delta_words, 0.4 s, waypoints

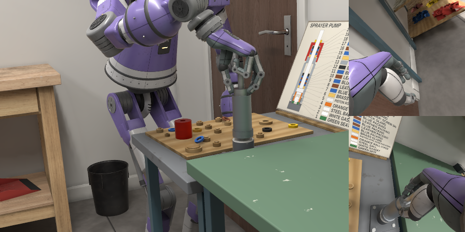R 139 177 1023, 1 100 0, 98 -1 -22, 27, tips 14 26 124, 23 68 126, 6 68 125, -10 43 56. L 271 687 1701, 0 100 0, -61 0 79, 34, tips 15 -22 124, 21 -72 125, 4 -71 126, -12 -72 122. Base. Camera 1121, -2 22 97, 100 7 0

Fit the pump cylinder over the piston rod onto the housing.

R right 1 up 1 near 1 cw 19 close 14t503531489i498483495m499486494r500500500 L right 0 tipaway 0 close 1t500500500i500500500m500499500r500500500 B500500500
